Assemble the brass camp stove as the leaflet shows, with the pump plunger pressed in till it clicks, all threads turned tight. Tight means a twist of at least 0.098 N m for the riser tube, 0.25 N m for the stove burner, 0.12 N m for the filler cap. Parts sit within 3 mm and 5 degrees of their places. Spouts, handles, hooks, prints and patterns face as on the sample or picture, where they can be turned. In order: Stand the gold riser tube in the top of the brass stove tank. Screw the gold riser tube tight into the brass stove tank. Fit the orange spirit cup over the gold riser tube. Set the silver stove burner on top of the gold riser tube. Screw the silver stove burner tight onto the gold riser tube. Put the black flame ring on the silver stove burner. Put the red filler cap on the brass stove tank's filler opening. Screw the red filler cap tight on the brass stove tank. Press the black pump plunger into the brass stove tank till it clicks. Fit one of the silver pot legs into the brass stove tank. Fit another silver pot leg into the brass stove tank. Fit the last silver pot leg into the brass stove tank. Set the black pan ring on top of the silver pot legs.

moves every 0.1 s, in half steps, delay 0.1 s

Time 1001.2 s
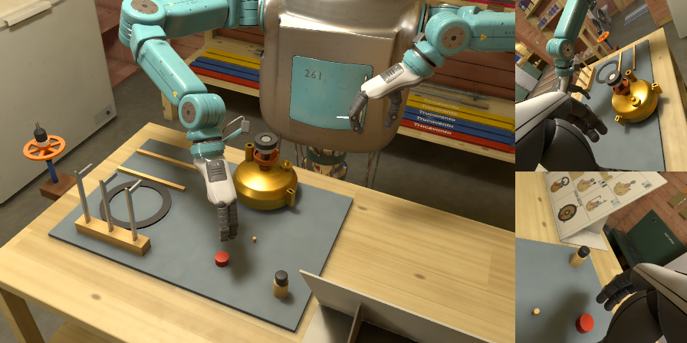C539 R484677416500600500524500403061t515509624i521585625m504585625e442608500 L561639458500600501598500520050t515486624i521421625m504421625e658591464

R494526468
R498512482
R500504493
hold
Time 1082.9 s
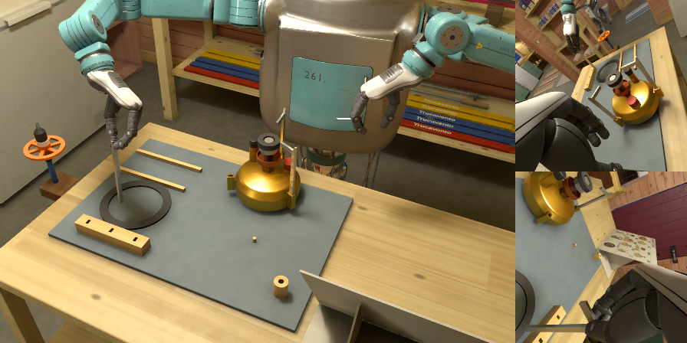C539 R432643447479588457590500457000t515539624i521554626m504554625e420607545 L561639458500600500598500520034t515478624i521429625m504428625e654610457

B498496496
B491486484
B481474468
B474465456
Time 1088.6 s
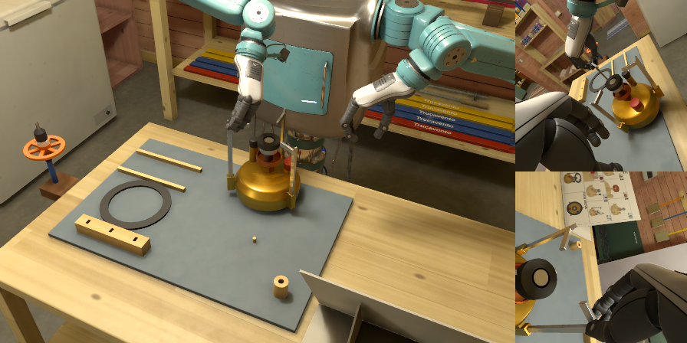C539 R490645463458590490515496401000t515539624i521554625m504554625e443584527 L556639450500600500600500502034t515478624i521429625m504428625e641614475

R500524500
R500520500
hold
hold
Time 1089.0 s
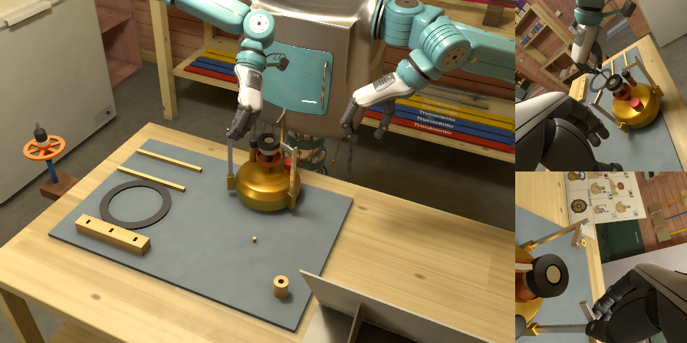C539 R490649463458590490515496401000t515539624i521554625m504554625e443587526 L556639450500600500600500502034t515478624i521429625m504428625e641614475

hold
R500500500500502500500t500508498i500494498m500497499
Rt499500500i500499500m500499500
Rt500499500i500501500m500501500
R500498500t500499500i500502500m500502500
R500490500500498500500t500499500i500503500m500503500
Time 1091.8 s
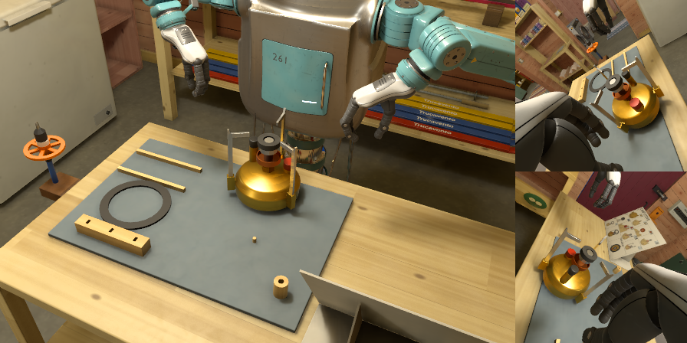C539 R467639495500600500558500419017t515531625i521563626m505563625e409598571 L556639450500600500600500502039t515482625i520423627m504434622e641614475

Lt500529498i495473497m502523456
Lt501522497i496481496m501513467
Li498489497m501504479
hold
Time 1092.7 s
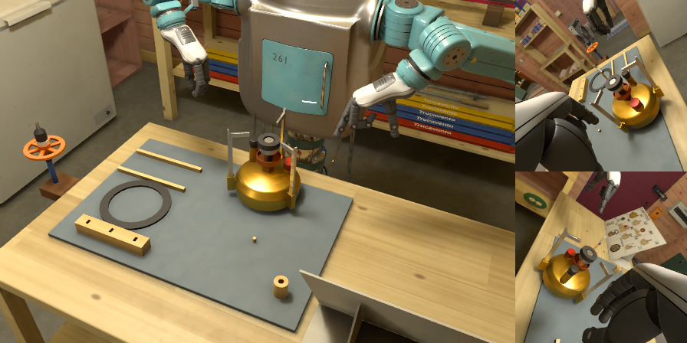C539 R467639495500600500558500419023t515526626i521570627m504558621e409598571 L556639450500600500600500502072t515512623i515395624m506456574e641614475

Rt501464498i495534497m502486458
Rt501472496i496524496m502494467
Rm501499484
Ri499504499m500499494
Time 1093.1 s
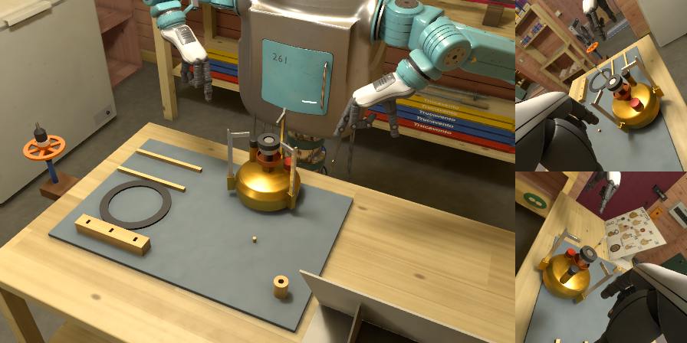C539 R467639495500600500558500419069t515490624i516605624m506543579e409598571 L556639450500600500600500502072t515512623i515395624m506456574e641614475

Rm500500496
hold
hold
hold
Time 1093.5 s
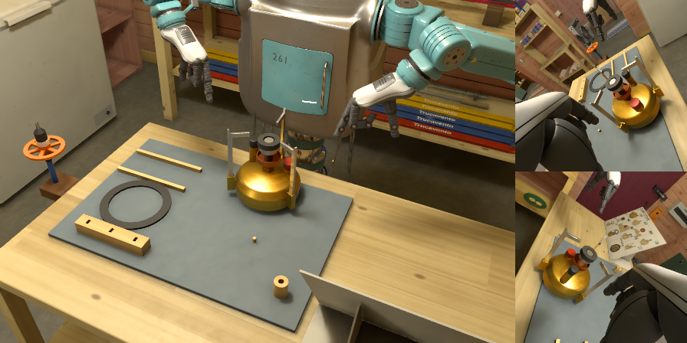C539 R467639495500600500558500419071t515488623i515606624m506543575e409598571 L556639450500600500600500502072t515512623i515395624m506456574e641614475

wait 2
B503499500
B514494500
B526489500
B531487501
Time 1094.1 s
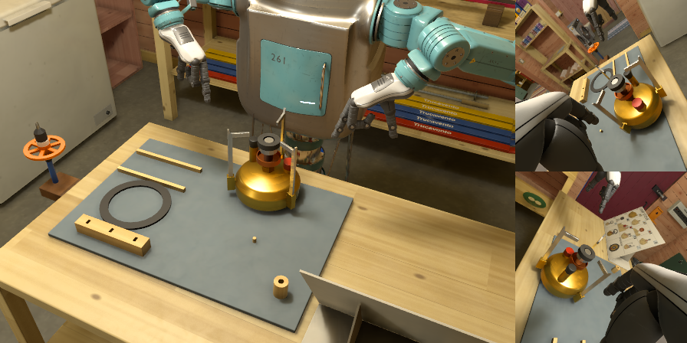C539 R463639491499600499558500419071t516488623i515606624m506543575e405598567 L552639446500600500600500502072t516512623i515395624m506456574e637614471

B526489501
hold
hold
R505496506500500500500
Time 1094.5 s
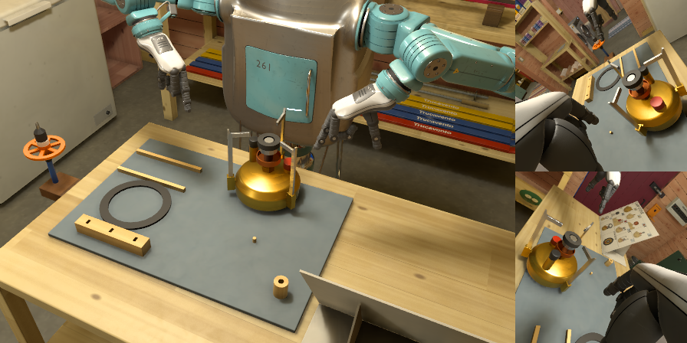C539 R457639486500600500558500419071t515488623i515606624m506543575e399598562 L546639441500600500600500502072t516512623i515395624m506456574e631614466

hold
hold
hold
hold
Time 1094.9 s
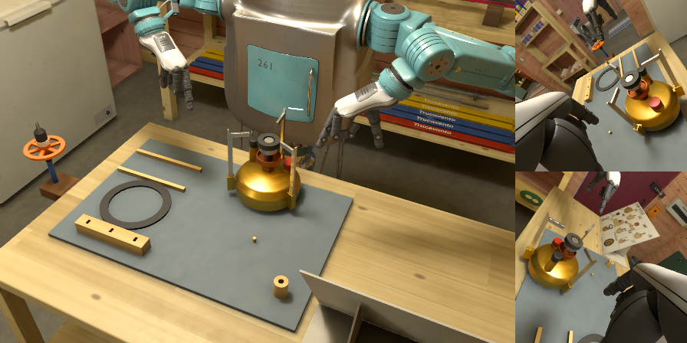C539 R457639486500600500558500419071t515488623i515606624m506543575e399598562 L546639441500600500600500502072t515512623i515395624m506456574e632614467

hold
hold
hold
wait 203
Le503486503
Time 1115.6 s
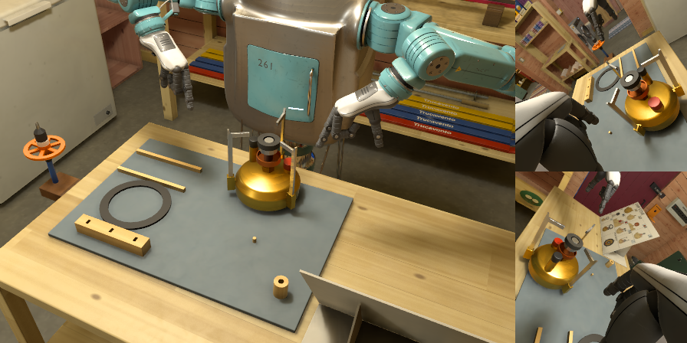C539 R457639486500600500558500419071t515488623i515606624m506543575e399598562 L546639441500600500600500502072t515512623i515395624m506456574e632614467

Le504480504
Le504476504
Le505478506
Le504478504
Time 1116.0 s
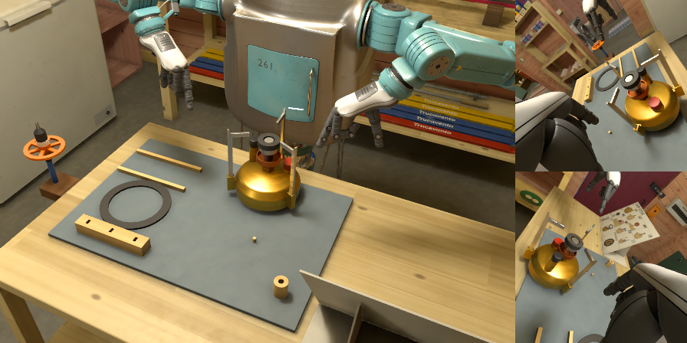C539 R457639486500600500558500419071t515488623i515606624m506543575e399598562 L546639441500600500600500502072t515512623i515395624m506456574e633610468

Re501498501 Le504478507
Re501500501 Le503478506
Le503478509
Le500478506
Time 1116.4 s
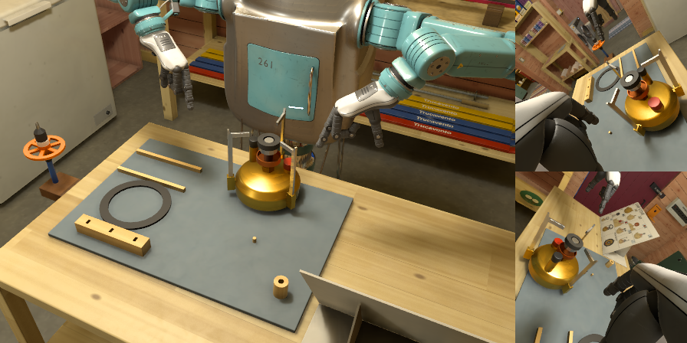C539 R457639486500600500558500419071t515488623i515606624m506543575e399598562 L546639441500600500600500502072t515512623i515395624m506456574e633605469

Le500478506
Le501476507
hold
hold
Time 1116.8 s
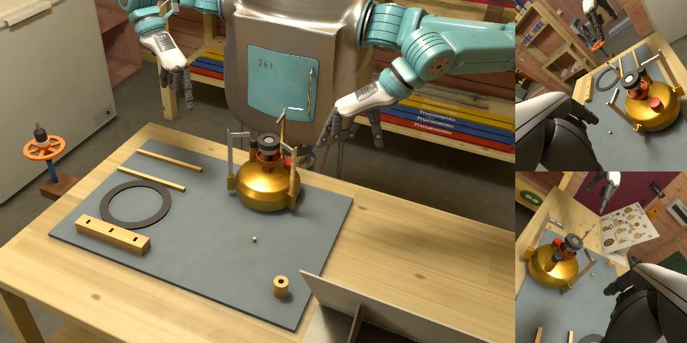C539 R457639486500600500558500419071t515488623i515606624m506543575e399598562 L546639441500600500600500502072t515512623i515395624m506456574e634601471

hold
hold
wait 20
R494508497t500509502i500497501 L490504498t500492501i500503501
R485518492500498500500t500515502i500492502 L478510494500502500500t500487501i500509501e483484488
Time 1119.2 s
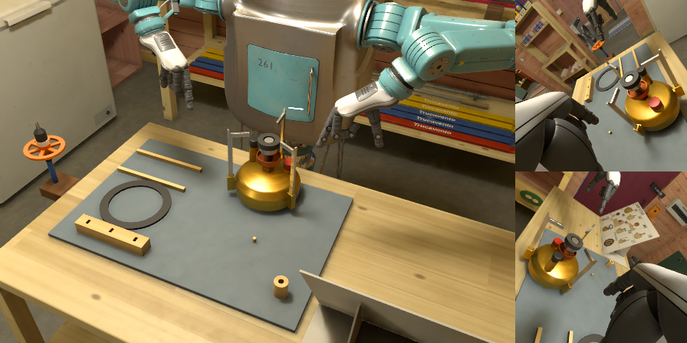C539 R456640486500600500558500419067t516492624i515604624m506543575e399598562 L545639441500600500600500502067t516508624i515397625m506456574e633601470

R467534485500496500500t500516499i500489502 L457518489500504500500t500485500i500512501
R451548480500496500500t500513494i500488500 L437524485500506500500t500487495i500512500
R437560474500494500500t500511488i500489495 L417534484500508500500t500488488i500511491
R429566471500494500500t500510484i499490490 L406538484499508501500t500488484i500512485
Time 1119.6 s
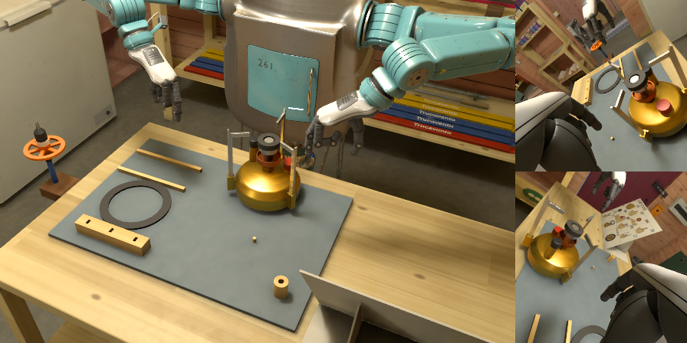C539 R447649482500600500561500421043t516509619i516590625m506543575e398604563 L533644438500600501600500498043t516492620i516412624m506456574e623596463

R425572469500494500500t500509488i500489483 L400542486499508501500t500491487i500511484e411484452
R426576470499494501500t501512492i501490486 L400542486499508501500t501489492i501510489e404488455
R433580469499494501500t501509497i502490492 L401542488500508500500t501492498i501506498
R437582468499494501500t501503499i500501501 L400544489500508500500t500498499i500501498
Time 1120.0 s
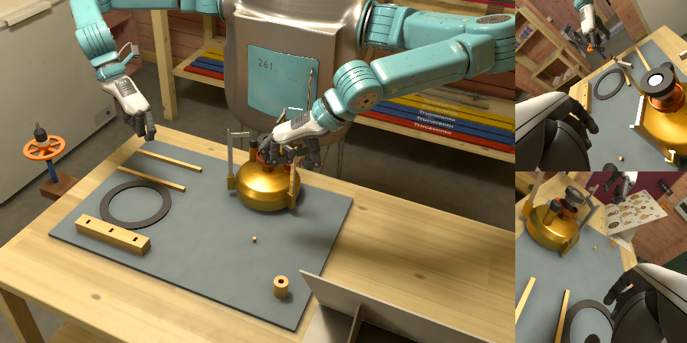C539 R430667475500600500565500424022t517522606i517575608m506543575e398612561 L510654435501600501600499491023t517479607i516426609m506456574e603594453

R443584465500494500500t500504499i500499499m500500498 L400544486499508501500t499501500i500502500
R446582463500494500500t500501500i500495499m500501500 L400542486499508501500t500499499i501504499
R453574462499494501500t500501500i500498498e514532454 L401544488499508501500e397530484
R462560462499496501500i500496500m500500501 L401544491499508501500t501497500e394534492
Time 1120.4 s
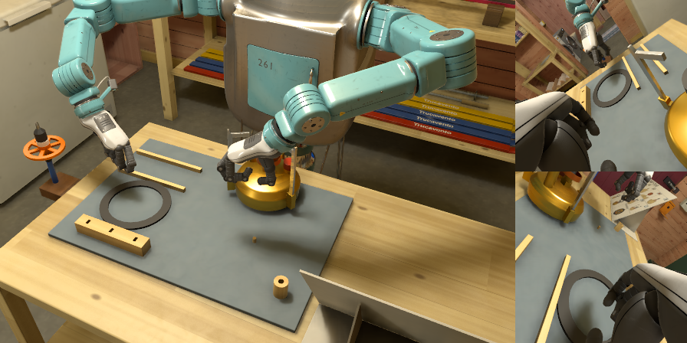C539 R421682468501600500568500427020t517524606i517572608m506544574e400620553 L491662433501600501599499486021t516478606i517429608m506456574e581599448

R473540471499498501500i500498499 L401546494499508501500t500499500i500502499e397540501
R484524480t500504499i501494498m500500497 L402548498499508501500t500498500i500504499m500500498e399546509
Rt500499500i500499500m500500499 L406550508499506501500t500501500i500501500m501500500e400548516
R497502497t500503499i500496499m500500499 L409550519499506501500t500498500i500502500m500500499e403548525
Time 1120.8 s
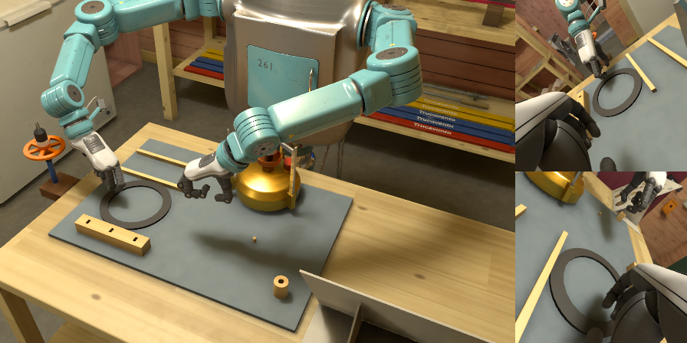C539 R417688463500600500569500427016t517525606i517569606m506544573e402623548 L471672433500600501598500480018t517477606i517432607m506456573e559609449

Rt500499500i500501501m500500502 L411552531t500499500i499498500m500500501e410548532
L416554539499504501500t500499500m500500501e415546538
Rt500498501 L429548541i500498500
L443540539499502501500
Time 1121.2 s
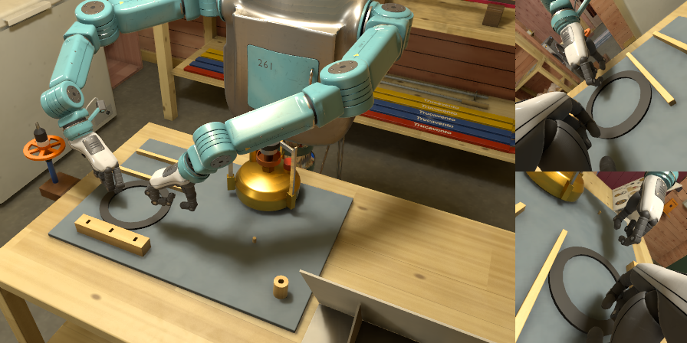C539 R416688463500600500569500427017t517524606i517569607m506544575e402623548 L453683441500600500597500477018t517476606i517430607m506456574e541618457

L462528530
L477518519
L490508510
L497502503
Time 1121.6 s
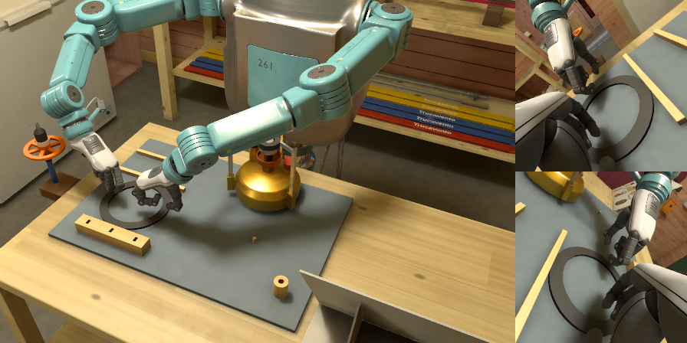C539 R417688463500600500569500427018t517524606i517570607m506544575e402623548 L448688445500600500597500477018t517476606i517430607m506456574e535622461

hold
hold
hold
R501510501500498500500 L500510500e501516501
R501522501 L503522500e501526501
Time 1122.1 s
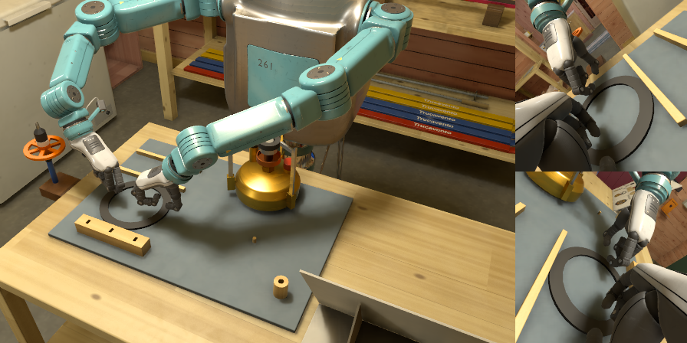C539 R417688463500600500569500428018t517524606i517570607m506544575e402624548 L448688445500600500597500477018t517476606i517430607m506456574e535623461

R501528501 L503530500e501528504
R500528500 L501528499e498526507
R500522500 L500520500e496522507
R500514500 L500514500e497516506
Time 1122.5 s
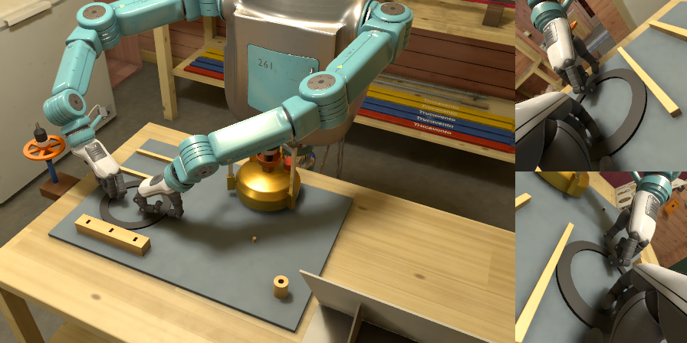C539 R417694463500600500569500428018t517524606i517570607m506544575e403626547 L448694445500600500597500477018t517476606i517430607m506456574e535629462

Le499508501
hold
hold
hold
Li499500501
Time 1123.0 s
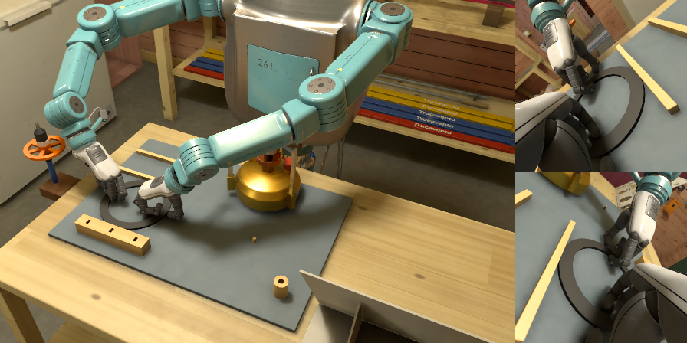C539 R417694463500600500569500428018t517524606i517570607m506544575e403627547 L448694445499600500597501477018t517476606i517430607m506456574e535630463

R500502500i499501501
hold
R499502501
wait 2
R500504500
hold
Rt501505500i501495500 Lt501495500i501505500
hold
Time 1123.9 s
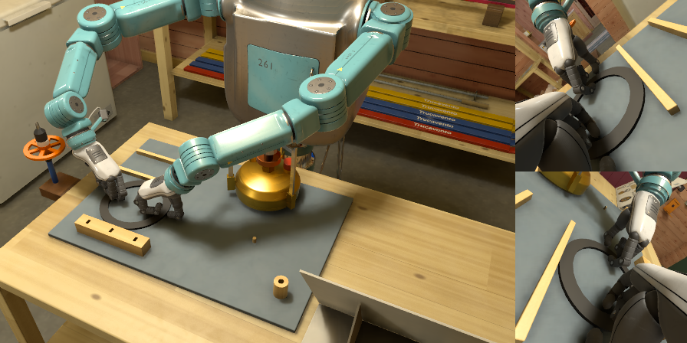C539 R417694463500600499569499428016t517526607i517568608m506544575e403627547 L448694445499600500597501477015t517474606i517432608m506456574e535630463

hold
Ri500495500 Li500505500
Rt500502500i500495500 L500502500t500499500
Rt500502500 Lt500499500i500505500
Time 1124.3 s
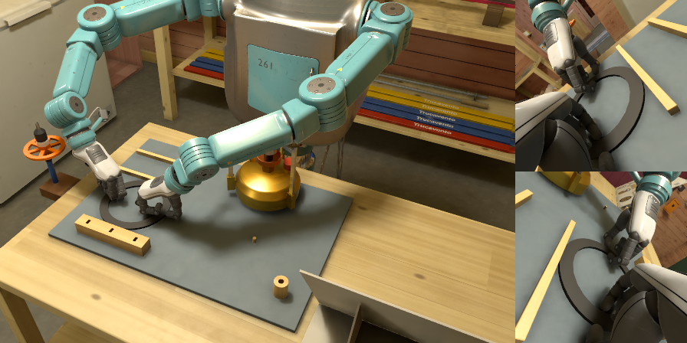C539 R417694464500600500569500428010t517529607i518563607m506544575e403627547 L448694445499600500597500477009t517471606i518437607m506456574e535630463

Rt500503500i500495501 Lt500497500i500505500
Rt500504500i500501500 Lt500497500i500500501
Ri500501500 Lt500496500i500499500
Rt500503500 Lt500497500
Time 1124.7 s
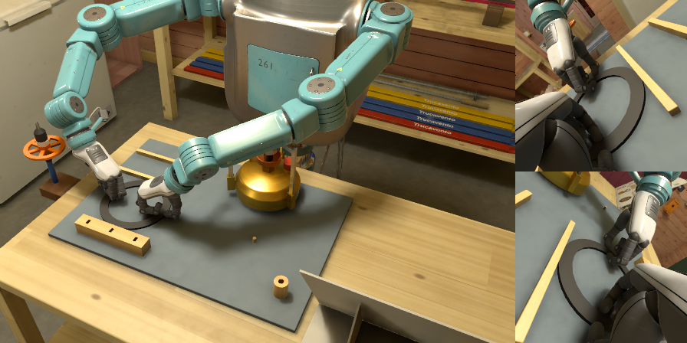C539 R417694464500600500569500428006t517532606i518563607m506544575e403627547 L448694445500600500597500477006t517467607i518437608m506456574e535630463

Rt500503500 Lt500497500
Rt500503500 Lt500501499i500502499
Rt500499499i500499500m500500499 Lt500499499i500504499m500500498
Rt501501499i501496499m500500498 Lt501497498i501506498m500500497
Rt501503498i501494498m500500497 Lm500500497
Rt501504498m500500497 Lt501496498i501506498m500500497
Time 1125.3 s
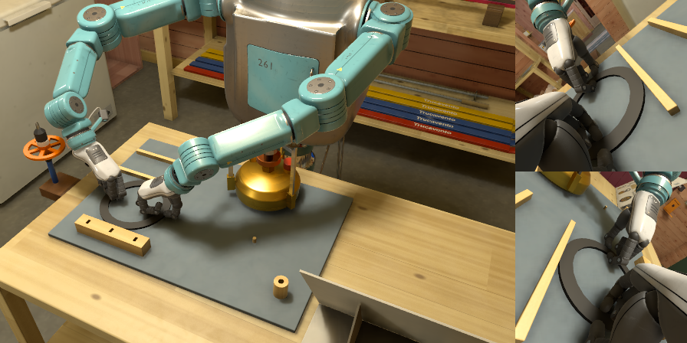C539 R417694463500600500569500428005t518533606i518562607m507544572e403627547 L448694445499600500597500477006t518467606i518437607m506456571e535630463

Rt501505498m500500497 Lm500500497
Rm500500497 Lm500500497
Rm500500497 Lm500500497
Rm500500497 Lm500500497
Rm500500497
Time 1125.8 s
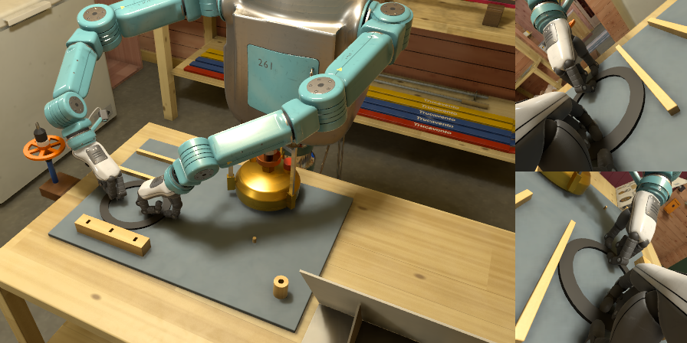C539 R417694463500600500569500428005t518533606i518563607m507544568e403627547 L448694445499600500597500477006t517467606i518437607m506456567e535630463

Lm500500497
R499502501501504501500m500500497 L501502499500502500500
L501502499500504500500
R499502501500504500500 Lm500499498
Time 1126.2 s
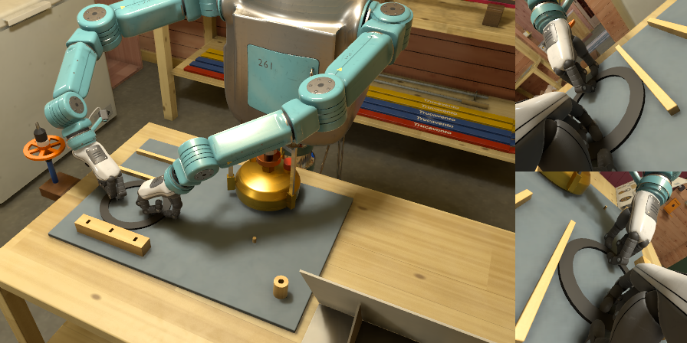C539 R417694464500600500568500427005t517533606i518563607m507544565e403627547 L448694445499600500597501476006t518467606i518437607m507456564e535630463

Rm500501498
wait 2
L501500499
R499500501 L501498499
R499496501 L501494499
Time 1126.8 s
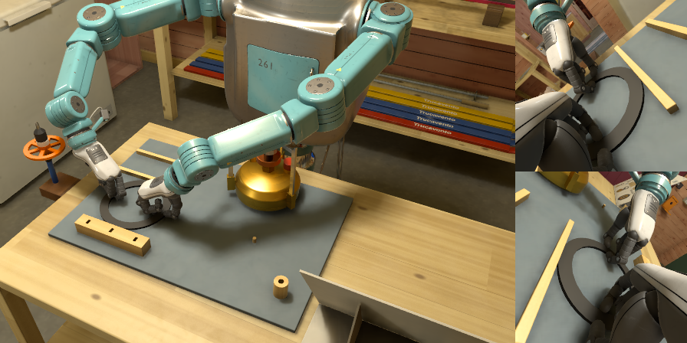C539 R417694464500600500568500426006t517533606i518563608m507545563e403627547 L448694445499600500597501475006t518467606i518437608m506455563e535630463

R499490501 L501490499
R500482500 L500482500500500500500
R500478500 L500478500
R499474501 L500474500
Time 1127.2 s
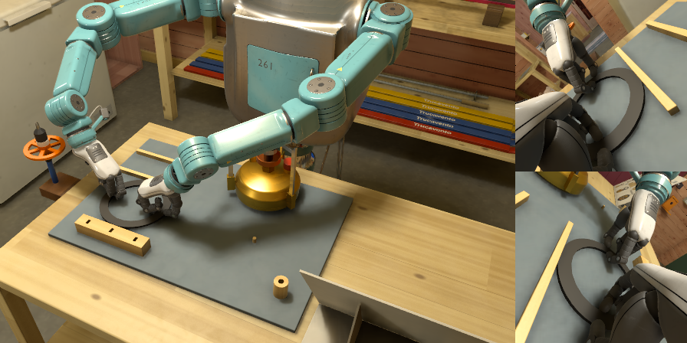C539 R417692464500600500568500426006t517533606i518563608m507545563e402625548 L448692445500600500597500475006t518467606i518438608m506455563e535628462

R500476500 L501476499
R500484500 L501484499
hold
hold
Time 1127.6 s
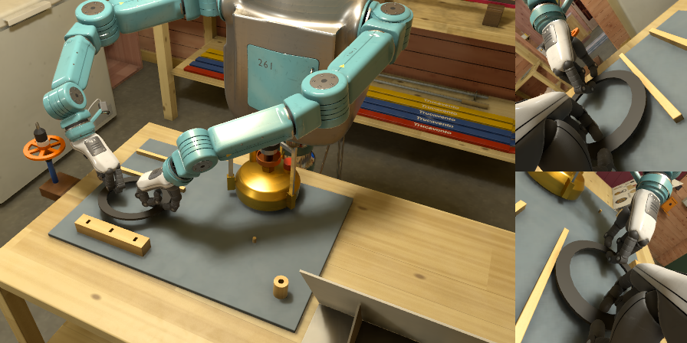C539 R417689464500600500568500426006t517534606i518563608m507545563e402624548 L448688445500600500597500475006t518467606i518438608m506455563e536627461

hold
R499494501 L500494500
R499490501501500499500 L500490500
R500482500 L500482500501500499500
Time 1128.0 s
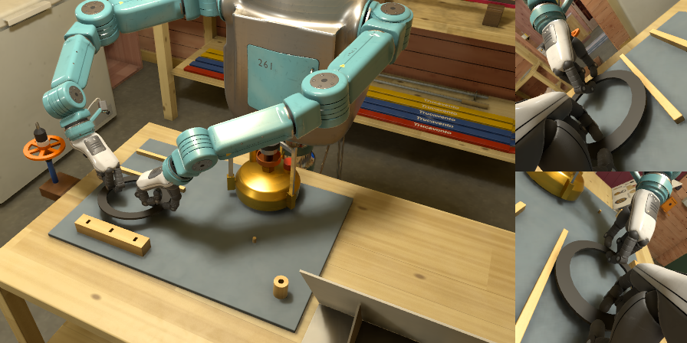C539 R417687464500600501568500426006t518534606i518563608m507545563e402624548 L448687445500600500597500475006t518467606i518437608m506455563e536626461

R499474499501500499500 L501474499503500497500
R499462499504500499500 L501464499504500499500
R500454500t501504498i501493496 L500456500504500499500
R500444500504502499500 L501446499506500497500
